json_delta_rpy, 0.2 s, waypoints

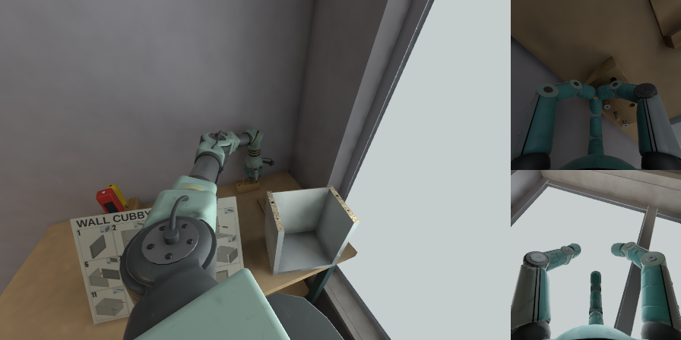R 399 -300 764, 50 -43 -75, 61 79 -5, 50, tips 0 -33 147, 29 17 147, -28 16 147. L 454 674 849, 0 0 -100, -38 -93 0, 3, tips 0 9 132, 9 -5 132, -8 -4 132. Base. Head 57 36. Camera 72 75 1418, 44 68 -59, 84 -55 0

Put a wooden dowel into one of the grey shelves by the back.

{"right": {"position": {"x": 0.0, "y": 0.0, "z": -0.1}, "thumb": {"thumb_x": 0.0, "thumb_y": 0.0, "thumb_z": 0.6}, "index": {"index_x": 0.6, "index_y": 0.1, "index_z": 0.1}, "middle": {"middle_x": -0.4, "middle_y": 0.6, "middle_z": 0.3}}, "left": {"position": {"x": 0.2, "y": -0.3, "z": 17.1}, "grip": 0.00, "thumb": {"thumb_x": 0.0, "thumb_y": -6.9, "thumb_z": -4.2}, "index": {"index_x": -10.0, "index_y": 5.3, "index_z": -7.6}, "middle": {"middle_x": 9.2, "middle_y": 5.8, "middle_z": -7.1}}, "base": {"forward": -0.2, "left": 0.0, "turn_left": 0.0}, "head": {"pan": -0.1, "tilt": 0.0}}
